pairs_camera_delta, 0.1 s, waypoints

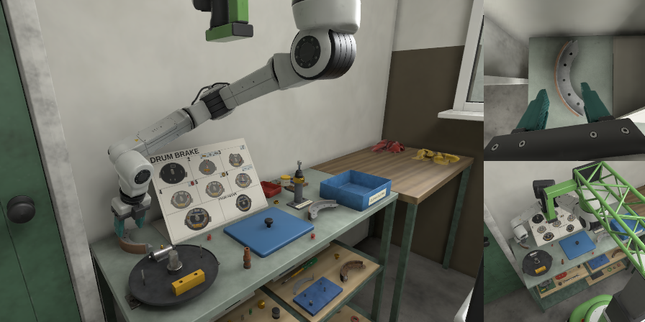R -344 201 846, -29 80 52, 65 -24 72, 54. Base. Camera 1313, -3 -96 -29

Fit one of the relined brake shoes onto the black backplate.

position x=-7 y=+11 z=+8 rotation rx=+0.3 ry=+1.3 rz=+0.5 | base forward=+0 left=+0 turn_left=+0.0
